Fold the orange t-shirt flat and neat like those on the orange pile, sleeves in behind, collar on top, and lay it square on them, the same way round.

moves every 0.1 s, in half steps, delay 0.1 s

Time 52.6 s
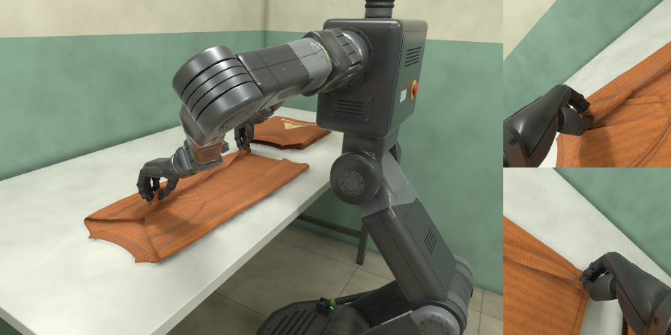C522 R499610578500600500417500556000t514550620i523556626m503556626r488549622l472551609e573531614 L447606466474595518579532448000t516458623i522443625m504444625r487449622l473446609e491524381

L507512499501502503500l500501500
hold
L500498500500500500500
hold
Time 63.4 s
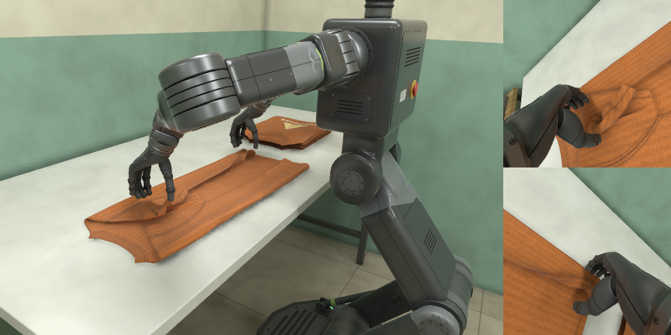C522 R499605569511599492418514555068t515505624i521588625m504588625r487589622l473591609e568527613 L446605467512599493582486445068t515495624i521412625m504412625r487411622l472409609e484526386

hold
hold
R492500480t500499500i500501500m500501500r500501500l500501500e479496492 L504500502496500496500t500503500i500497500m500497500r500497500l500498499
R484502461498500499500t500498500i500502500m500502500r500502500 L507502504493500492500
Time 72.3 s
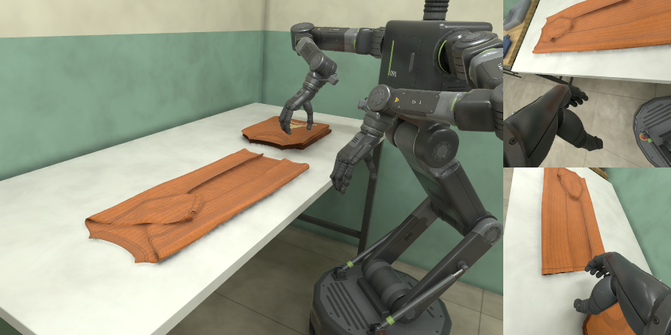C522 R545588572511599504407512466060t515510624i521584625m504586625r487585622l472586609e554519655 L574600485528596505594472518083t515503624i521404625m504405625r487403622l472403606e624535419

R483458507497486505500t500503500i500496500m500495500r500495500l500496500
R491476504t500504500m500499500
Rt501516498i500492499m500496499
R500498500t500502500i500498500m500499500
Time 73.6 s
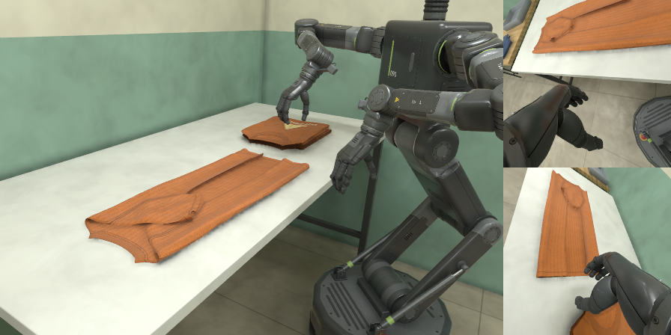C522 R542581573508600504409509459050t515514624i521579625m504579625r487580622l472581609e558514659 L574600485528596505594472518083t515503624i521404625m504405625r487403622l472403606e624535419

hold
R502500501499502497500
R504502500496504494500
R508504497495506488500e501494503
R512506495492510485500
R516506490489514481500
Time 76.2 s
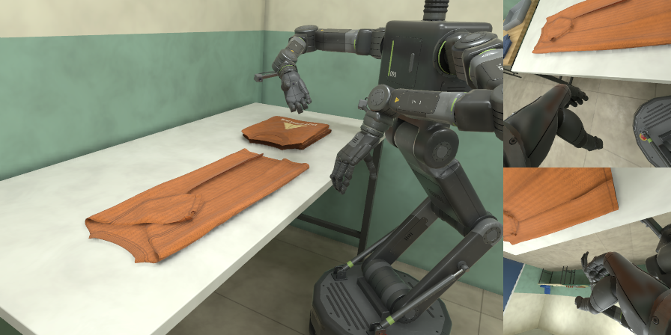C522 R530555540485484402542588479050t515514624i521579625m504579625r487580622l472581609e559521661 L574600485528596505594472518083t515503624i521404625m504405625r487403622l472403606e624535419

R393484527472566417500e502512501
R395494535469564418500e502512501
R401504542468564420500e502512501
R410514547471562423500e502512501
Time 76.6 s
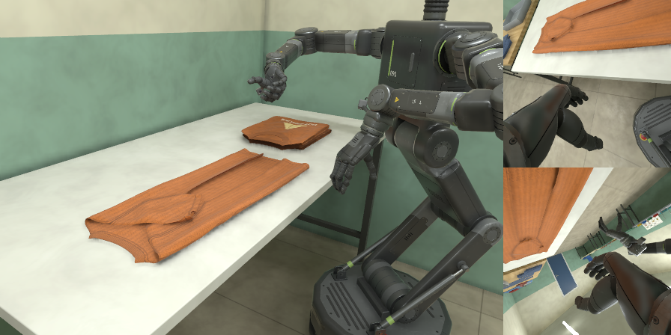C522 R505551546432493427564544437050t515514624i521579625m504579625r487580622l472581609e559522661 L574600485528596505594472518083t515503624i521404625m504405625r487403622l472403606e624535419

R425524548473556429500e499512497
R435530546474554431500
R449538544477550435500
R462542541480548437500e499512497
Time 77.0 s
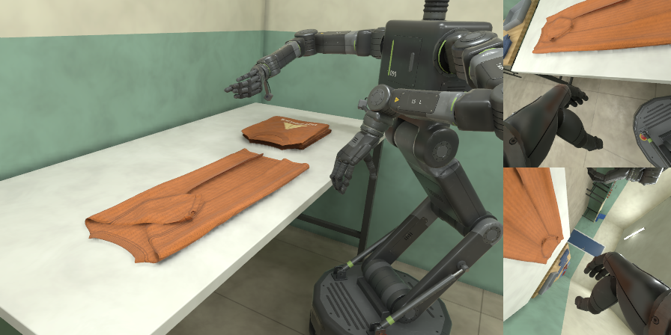C522 R487558557412526459542498409050t515514624i521579625m504579625r487580622l472581609e559524661 L574600485528596505594472518083t515503624i521404625m504405625r487403622l472403606e624535419

R475546537483542440500e499514497
R489548530486536442500e499514497
R498550526490534444500
R506548523493530447500e495508493
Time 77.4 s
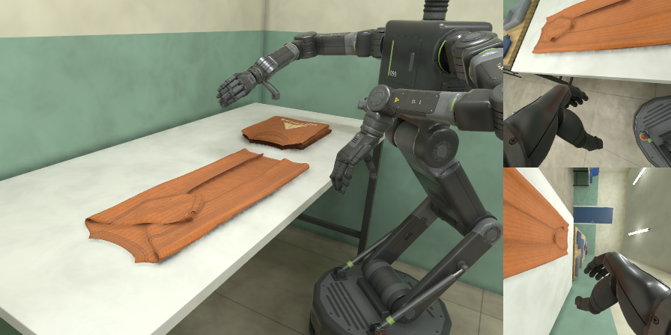C522 R481569566423561481505476403050t515514624i521579625m504579625r487580622l472581609e559527660 L574600485528596505594472518083t515503624i521404625m504405625r487403622l472403606e624535419

R513546522494526448500e499512497
R522540520498522450500e499510497
R524534519501520453500e496510494
R527530518502516456500e496510494
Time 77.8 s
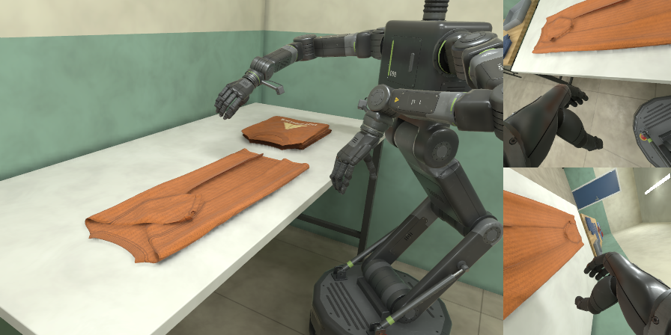C522 R484580571449586491476476406050t515514624i521579625m504579625r487580622l472581609e558529659 L574600485528596505594472518083t515503624i521404625m504405625r487403622l472403606e624535419

R529524519503512459500e499510497
R529516519503508462500e499510497
R530510517505506467500e501510498
R527504513504502473500e501508498
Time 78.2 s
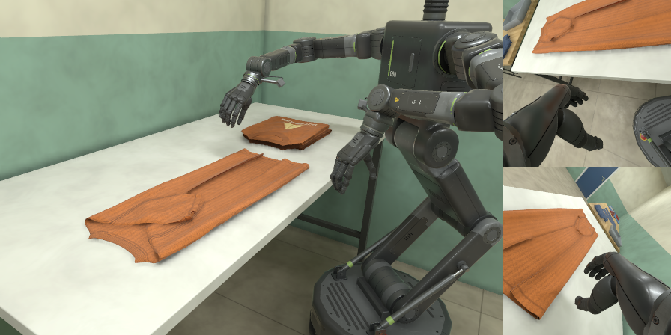C522 R492587575480598497461489409050t515514624i521579625m504579625r487580622l472581609e558532659 L574600485528596505594472518083t515503624i521404625m504405625r487403622l472403606e624535419

R523502512503500477500e499506497
R520502510503500481500e502506501
R516498508502500487500
R513498506501498489500
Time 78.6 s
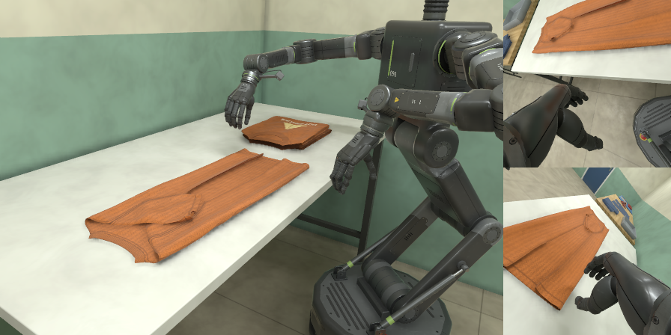C522 R497588577494600500459497409050t515514624i521579625m504579625r487580622l472581609e558533658 L574600485528596505594472518083t515503624i521404625m504405625r487403622l472403606e624535419

R509496504
R505498503500500496500
R502498501
hold
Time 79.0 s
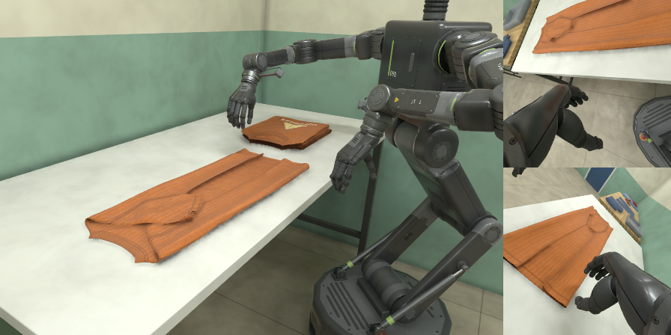C522 R499588578500600500460500408050t515514624i521579625m504579625r487580622l472581609e558533658 L574600485528596505594472518083t515503624i521404625m504405625r487403622l472403606e624535419

hold
hold
R502502501 L493500519499496502500t500499500r500502500l500501500
R502508501 L484502537497490505500t500494501i500503500m501502500r500503500l500502501
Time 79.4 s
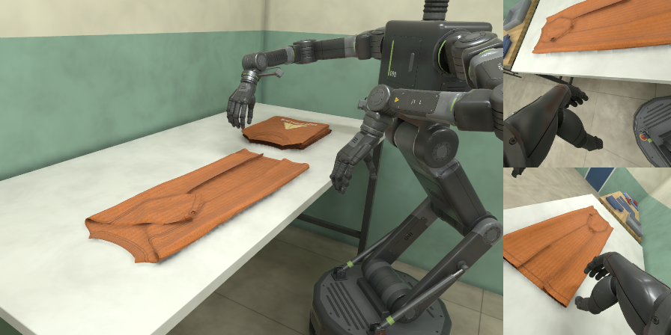C522 R499588578500600500460500408050t515514624i521579625m504579625r487580622l472581609e558533658 L574600485528596505594472519083t515503624i521404625m504405625r487403622l472403606e624535419

R502514501 L479502552497486505500t500498500i500502500r500502500
R500516500 L475502559496484507500t500498500i500501500m500501500r500504500l500503501
R500518500 L471504568496482507500t500495500i500503500m500502500
R502520501 L469506572496480509500t500498500i500505500m500505500r500504500l500502501
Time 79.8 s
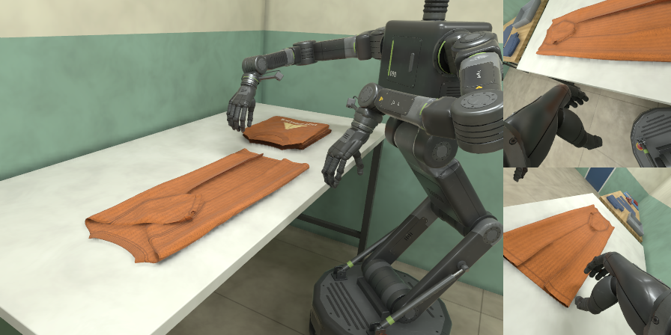C522 R499591578500600500460500408050t515514624i521579625m504579625r487580622l472581609e558534658 L568601496523597506593477529078t515499625i521406625m504406625r487407622l472406607e611542425

R502520501 L465506579496480509500t500497500r500503500l500502501e406540581
R503522499 L464506582494478508500i500501500m500501500r500505500l500504502
R503522499 L463504584493478510500t500493500i500503500m500501500
R503522499 L464506587495476511500t500498500i500505500m500505500r500504500l500505501e423524605
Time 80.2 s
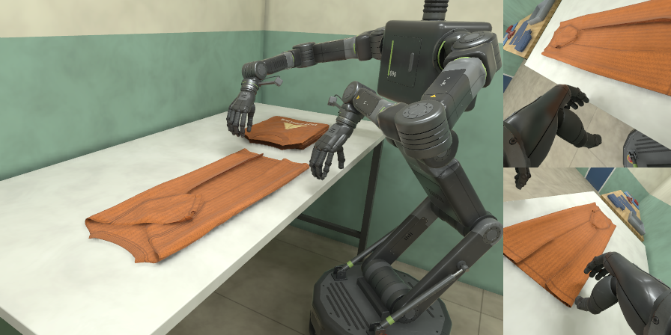C522 R499597578500600500460500408050t515514624i521579625m504579625r487580622l472581609e558536657 L559603516515599505587485546070t515495625i521411625m504410625r487413622l472411609e588554447

R503522499 L464506587495476511500t500497500m500505500r500503500l500503500e420492603
R503522499 L463504584495478511500t500498500i500505500m500505500r500504500l500502500e422468604
R503520499 L465504579496480509500m500504500l499499499e433464603
R503518499499500502500 L468504573496480509500i500504500m500505500r500504500l499497498e448464597
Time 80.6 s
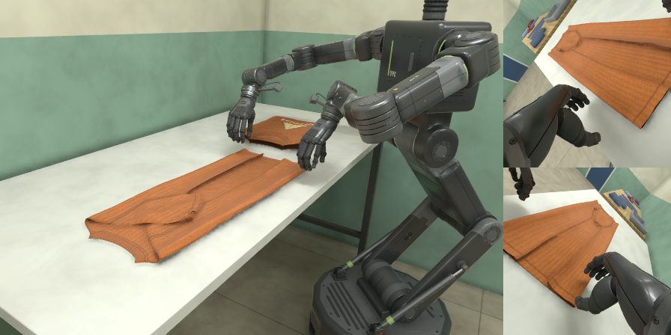C522 R499601578500600500460500408050t515514624i521579625m504579625r487580622l472581609e558538657 L551605532508600503580492559061t515492625i521416625m504415625r487416622l473417611e575552464

R503516499 L471504568497482510500t500497500e458464593
R503514499 L474502561498484508500i500503500m500503500r500503500l499495498e473476582
R504512497 L480502550497486505500t500497500l499492498
R502510496 L483502543497488505500t500497500e498516557
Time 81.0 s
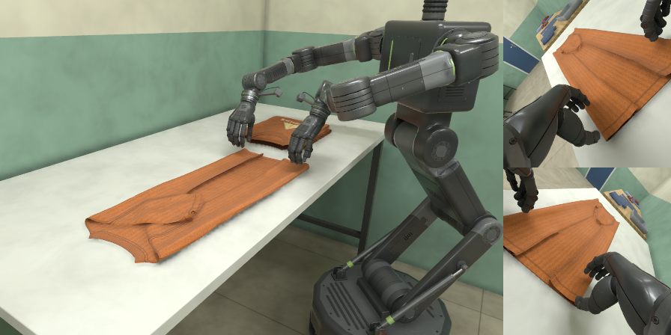C522 R499605579500600500460500408050t515514624i521579625m504579625r487580622l472581609e559540656 L544606546502600501572498569054t515489625i521420625m504420625r487420622l473417611e566545484

R501504498 L490500524i500502500m500501500e505518531
Lt500492499i500505500m500503500e502506510
Lt500499500i500501500m500501500l500504500
Li500499500l500506500
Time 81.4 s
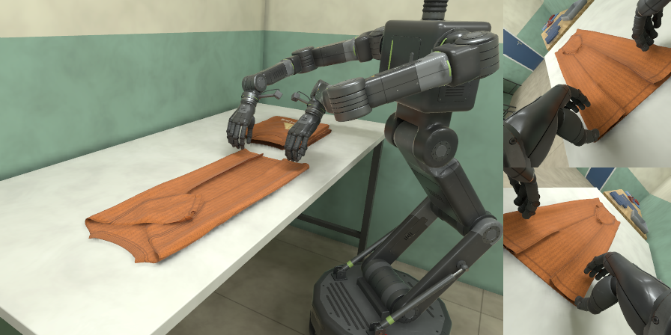C522 R499607578500600499460499408050t515514624i521579625m504579625r487580622l472581609e559540656 L542606550500600499569500572046t515484624i521423626m504422625r487420622l472410609e565547491

Li500497500m500499500
Lt500501500
R504496497 L502498496l500502500
hold
hold
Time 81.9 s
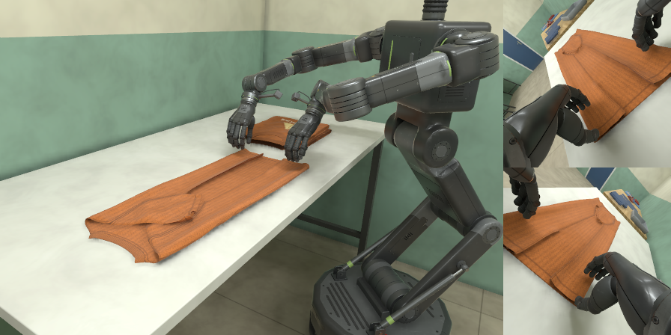C522 R499606578500600499460499408050t515514624i521579625m504579625r487580622l472581609e559540656 L542606550500600500569500572049t515486625i521421625m504421625r487420622l472416609e565547491

hold
R502502496 L501504498e504512500
R502508496 L500510496e507518499
R503514495 L498514495
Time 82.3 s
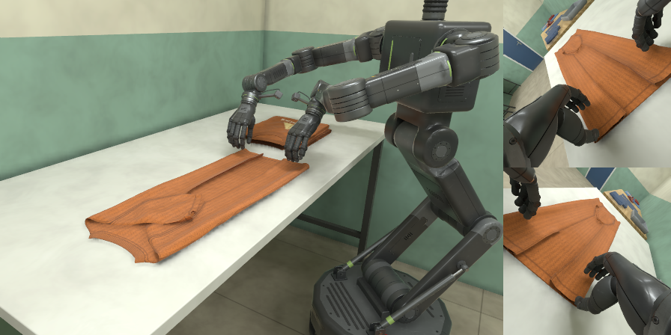C522 R499607578500600499460499408050t515514624i521579625m504579625r487580622l472581609e558541656 L542607550500600500569500572049t515486625i521421625m504421625r487420622l472418609e566548491

R504516493 L497516496
R502518492 L497520496
R502518492 L496520496
R502518492 L496520496
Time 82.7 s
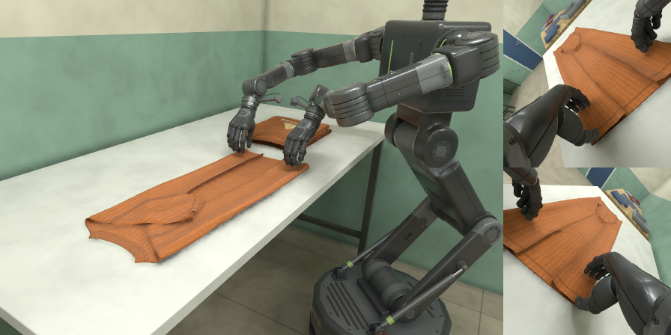C522 R499611577500600500460500408050t515514624i521579625m504579625r487580622l472581609e558543654 L541611549500600500569500572049t515486625i521421625m504421625r487420622l472418609e567551490

R504516493 L497518496
R503514495 L500514496
R503510495 L499510497
R502506496 L499506497
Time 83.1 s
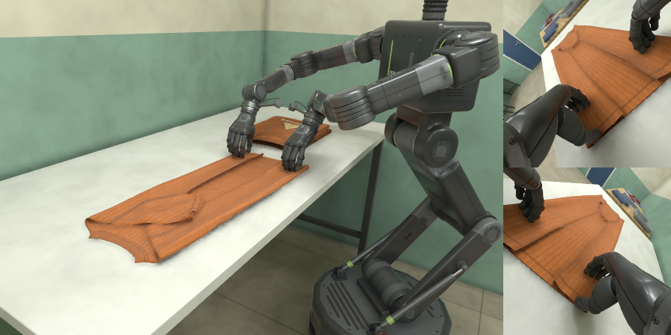C522 R499614576500600500460500408050t515514624i521579625m504579625r487580622l472581609e558544653 L540615548500600500569500572050t515486625i521421625m504421625r487420622l472418609e568552490

Lm500499500
Rt500501500
hold
Rt500503500i500498500m500499500r500498500l500498500 Lt501497500i500502500m500501501r500502500l500503500
R501502498t500506500i500497500r500494500l500494500 L500504496t501494499i500503500m500501500r500506500l500507500
R500502496t501513499i500494500m500497500 Lt501487498i500507499m500503499
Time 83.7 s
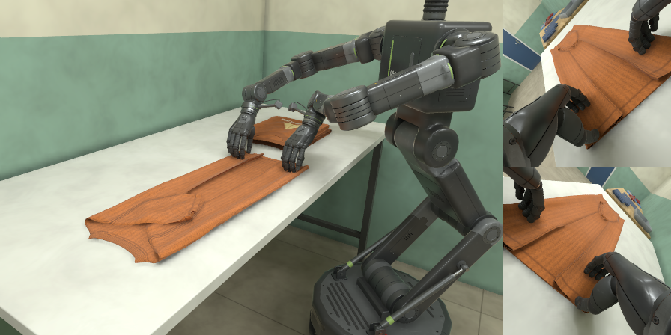C522 R499615576500600500460499408048t515515624i521578625m504578625r487578622l472579609e558545652 L540615548500600500569500572048t515485624i521422625m504422625r487422622l472421609e568553490

R500502496t501519497i500491499m500495499r500495500 L498504495t502481497i500510499m500504499r500505500l500505500
R500502496t501517497i500491499m500495499r500496500l500497500 Lt501483498i500509499m500505500r500504500l500503500
Rt501513497i500491498m500494499r500495500l500495500 L500502496t501488498i500509499m500505500r500505500l500504500
R502500496t501508499i500493499m500494500r500494500l500494500 L500502496t500492499i500508499m500505500r500506500l500505500
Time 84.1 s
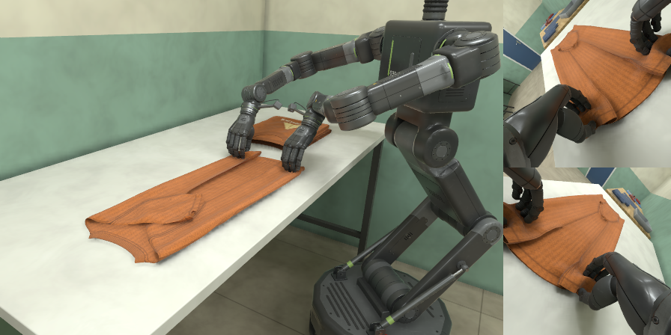C522 R499615575500600500460499408025t516532622i521570625m504573624r487573622l472575609e557545652 L539615548500600500569500572025t516468622i521429625m504427624r487427622l472426609e568553490

R502500496t500505499i500494499m500495500r500494500l500495500 Li500508499m500505500r500506500l500506500
R500500496t500504499i500495499m500496500l500496500 L502502496t500495499i500507499m500505500r500505500l500505500
R500500496t500503499i500495500m500496500r500496499l500496500 L500502496m500504500r500504500l500505500
Rt500503500r500496499l500496500 L500500496t500495499i500505499m500504500r500504500l500504500
